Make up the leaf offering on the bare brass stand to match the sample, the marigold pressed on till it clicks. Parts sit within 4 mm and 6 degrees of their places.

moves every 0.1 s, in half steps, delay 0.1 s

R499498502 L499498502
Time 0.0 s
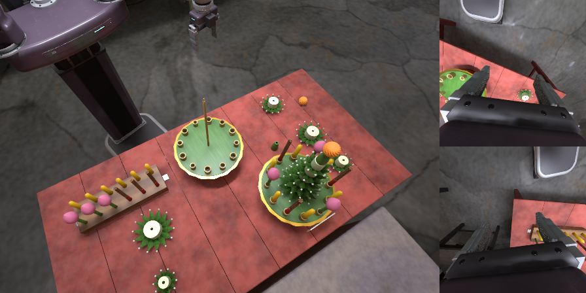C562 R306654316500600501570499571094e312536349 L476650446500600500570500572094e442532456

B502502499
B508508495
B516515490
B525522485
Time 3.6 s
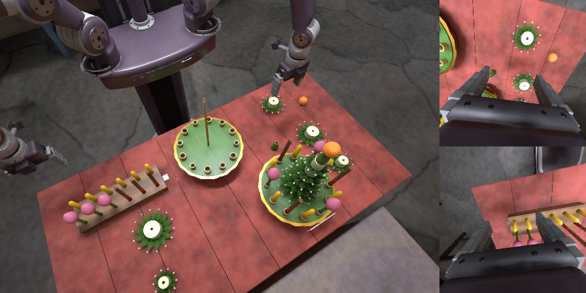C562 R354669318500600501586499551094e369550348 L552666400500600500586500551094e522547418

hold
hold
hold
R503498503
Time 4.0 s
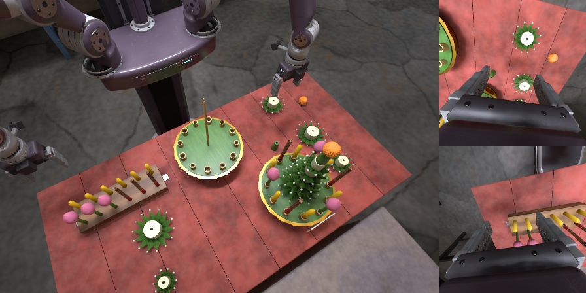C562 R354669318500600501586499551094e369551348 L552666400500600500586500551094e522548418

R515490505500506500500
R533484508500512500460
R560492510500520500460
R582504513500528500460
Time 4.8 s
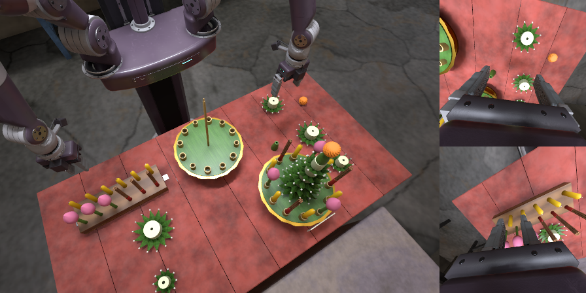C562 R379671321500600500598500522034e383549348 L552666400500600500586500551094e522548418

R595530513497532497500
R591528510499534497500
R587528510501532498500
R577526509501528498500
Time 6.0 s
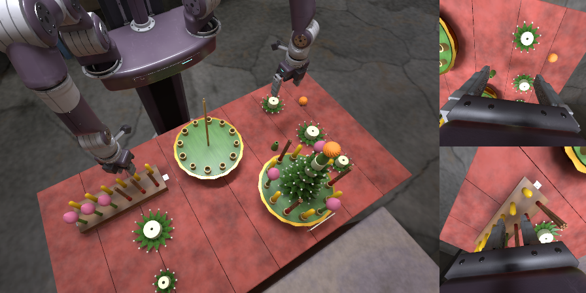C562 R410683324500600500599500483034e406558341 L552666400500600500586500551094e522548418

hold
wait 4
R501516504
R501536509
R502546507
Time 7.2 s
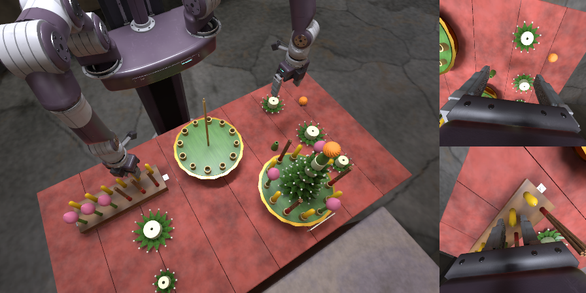C562 R411695325500600501599500483034e408568336 L552666400500600500586500551094e522548418

R499504502
hold
R499498502500500500466
hold
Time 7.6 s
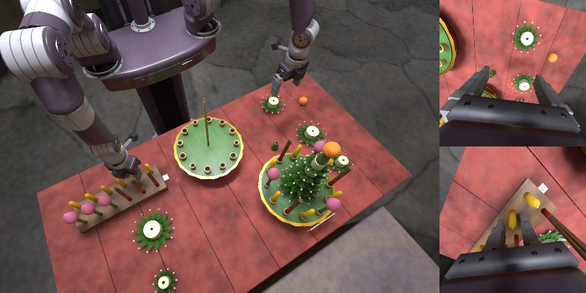C562 R411697325500600500599500483034e408571336 L552666400500600500586500551094e522548418

hold
hold
R497494501
R497474501
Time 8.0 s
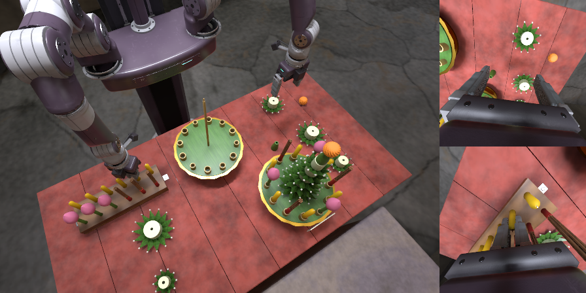C562 R411697325500600500599500483014e408571336 L552666400500600500586500551094e522548418

R499452502
R499432502
R501420504
R509410511
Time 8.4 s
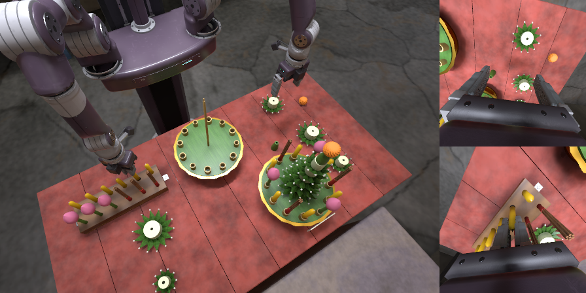C562 R411685325500600500599500483014e407562341 L552666400500600500586500551094e522548418

R521404519
R541412536
R557428551503502499500
R571446562
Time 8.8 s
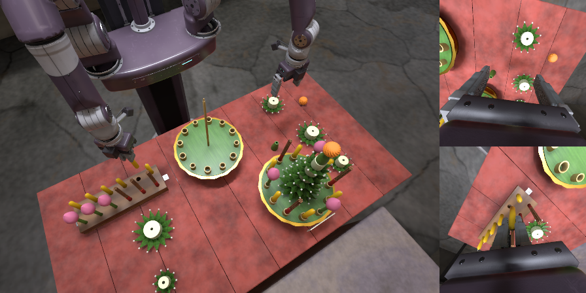C562 R415668330500600499599500483014e407546355 L552666400500600500586500551094e522548418

R579462569503502499500
R581474571
R582480572
R584484574
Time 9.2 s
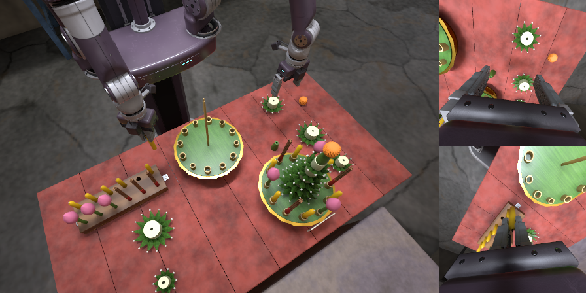C562 R434659345499600499598501482014e414539369 L552666400500600500586500551094e522548418

R583486576
R583488578503496497500
R581492576503494497500
R584496574503490497500
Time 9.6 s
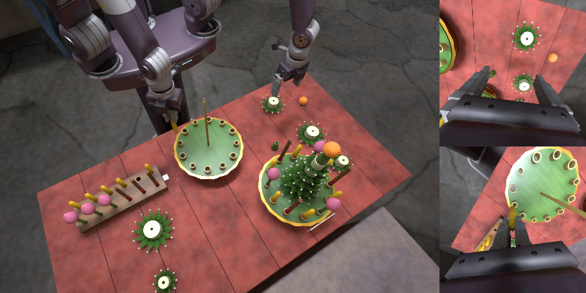C562 R452656361499600499599501483014e421538379 L552666400500600500586500551094e522548418

R587498569503488497500
R594506554503484497500
R600512535503480499500
R604518516501478498500 L498498499
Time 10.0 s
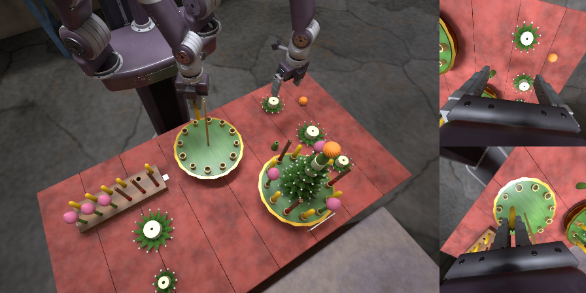C562 R472656374499600499600501494014e432541385 L552666400500600500586500551094e522548418

R603524499501476496500
R598526487501476496500
R589528484501478498500
R567526487499484497500
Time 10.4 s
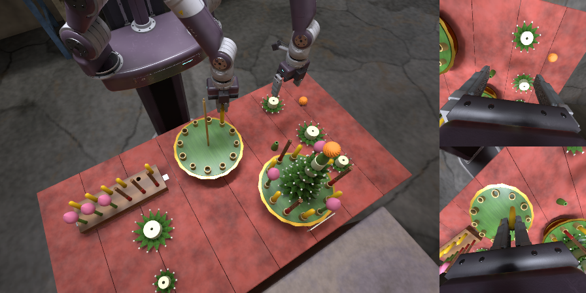C562 R494662373499600500599501511014e447552384 L552666400500600500586500551094e522548418

R545522491499490497500
R522514496
R504504499501498498500
hold
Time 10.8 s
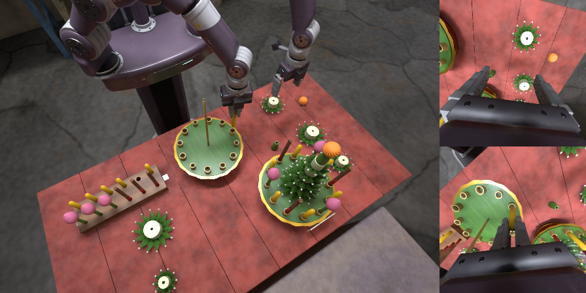C562 R503666371499600500598501517014e454560383 L552666400500600500586500551094e521548418

hold
hold
hold
hold
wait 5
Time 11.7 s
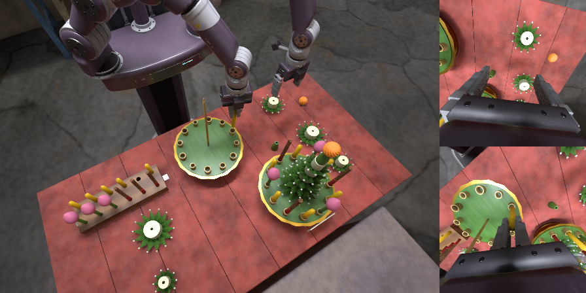C562 R503666371500600500598500518014e454560383 L552666400500600500586500551094e521548418

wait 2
R493508496
R492518491
R494518494
R496512499
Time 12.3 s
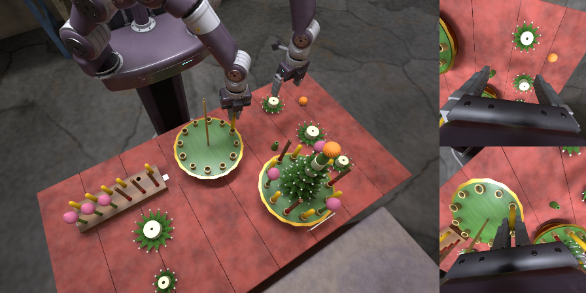C562 R502668370499600500598500518014e455561382 L552666400500600500586500551094e521548418

R497514501
R497522501
R497526501
R497526501
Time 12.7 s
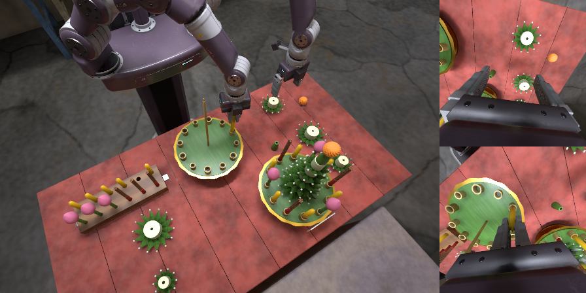C562 R502673370499600500598501518014e456564381 L552666400500600500586500551094e521548418

R497522501
R496518501
R496508501
hold
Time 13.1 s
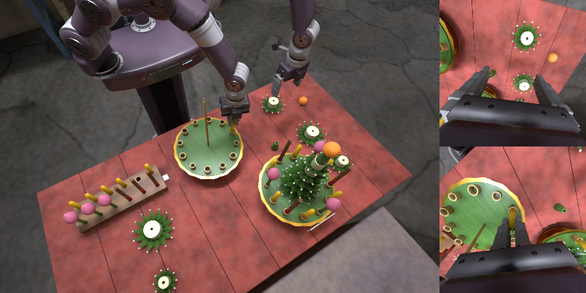C562 R502678370500600500598500518014e458567381 L552666400500600500586500551094e521548418

hold
R498498499500500500519
hold
hold
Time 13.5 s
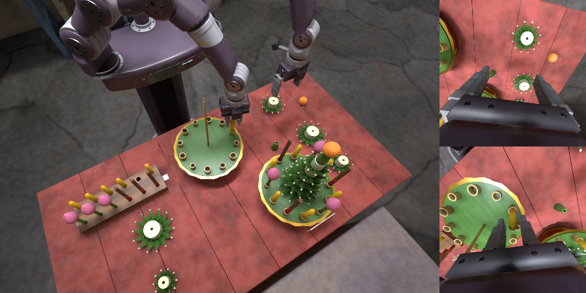C562 R502678370500600500598500518032e458567381 L552666400500600500586500551094e521548418

hold
R497496501
R497476501
R495454503
R479440506498500499500
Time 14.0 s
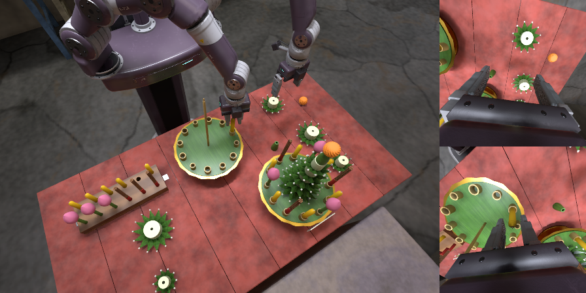C562 R502674370500600500598500518033e457566381 L552666400500600500586500551094e521548418

R459438510496502499500
R430462518494504500500
R407490521492504500500
R399508515492502500500
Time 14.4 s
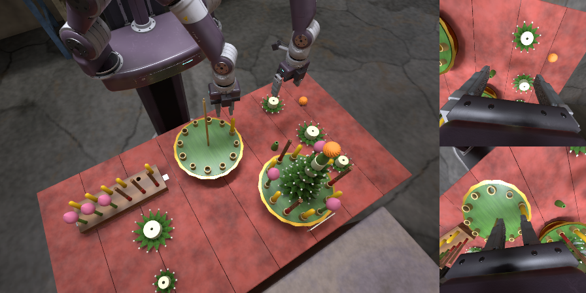C562 R494665372501600497599500516033e449555384 L552666400500600500586500551094e521548418

R397516501496502501500
R398522485
R401526474
R407528463
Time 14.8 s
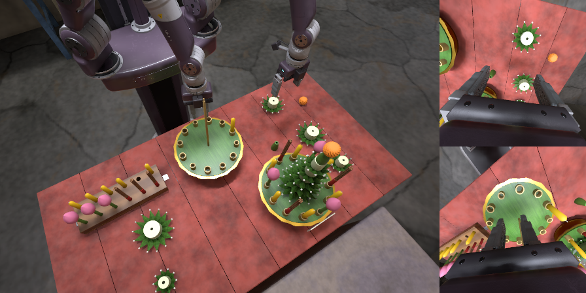C562 R472668372501600494599500515033e440549384 L552666400500600500586500551094e522548418

R410528451502504501500
R415526444504508501500
R418524439503512503500
R420522433501516503500
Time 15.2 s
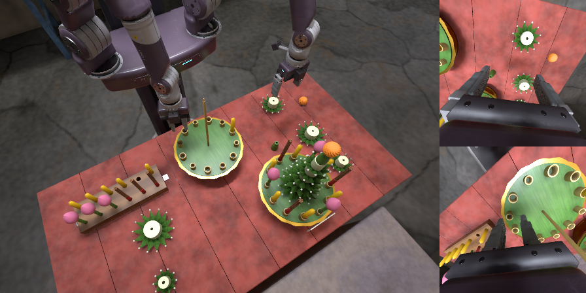C562 R451675361501600496599499511033e435550374 L552666400500600500586500551094e522548418

R421522429502520501500
R426522427502520501500
R430522424501520503500
R435520427501520503500
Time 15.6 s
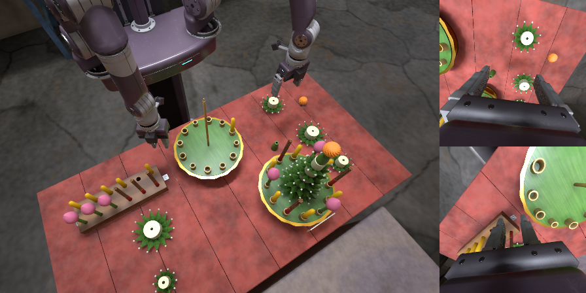C562 R435681346501600499600499497033e429554357 L552666400500600500586500551094e522548418

R439520433502520501500
R453518448500514500500
R470514463500508500500
R486504479497506501500
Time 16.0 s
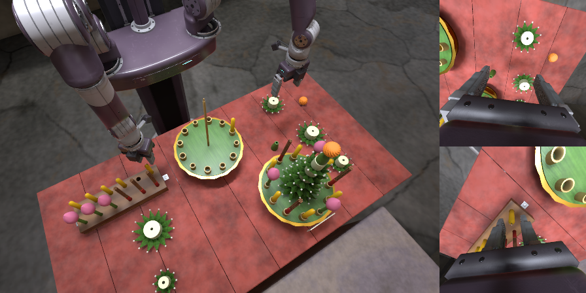C562 R423686335501600501599500485033e420559342 L552666400500600500586500551094e522548418

R497498491
hold
R500498500500500500500
hold
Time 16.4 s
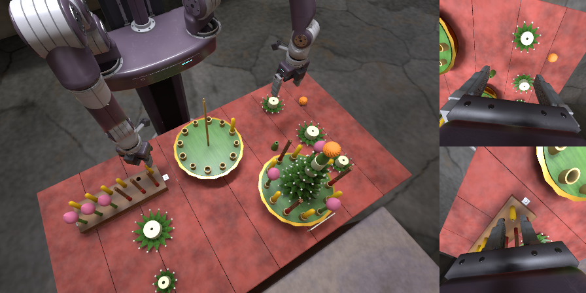C562 R422687333500600500599500483033e418560341 L552666400500600500586500551094e522548418

hold
hold
hold
hold
hold
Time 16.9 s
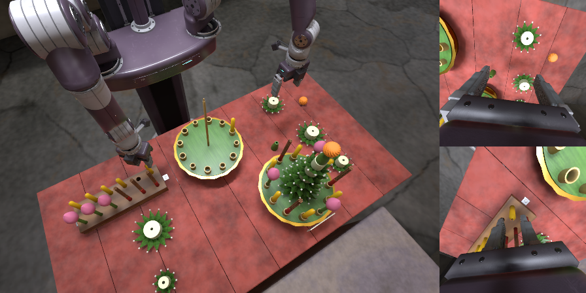C562 R422687333500600500599500483033e419560341 L552666400500600500586500551094e522548418

hold
R498522499
R496542499
R496546499
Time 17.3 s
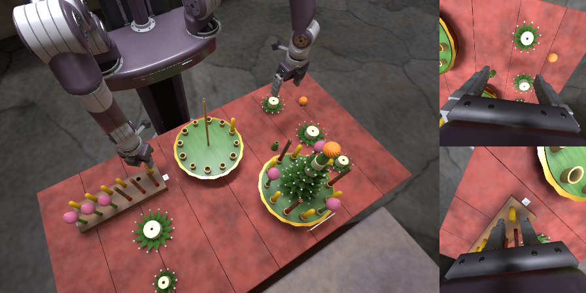C562 R422690332500600500599500483033e419562340 L552666400500600500586500551094e522548418

R498538499
R497520501
R497504501
hold
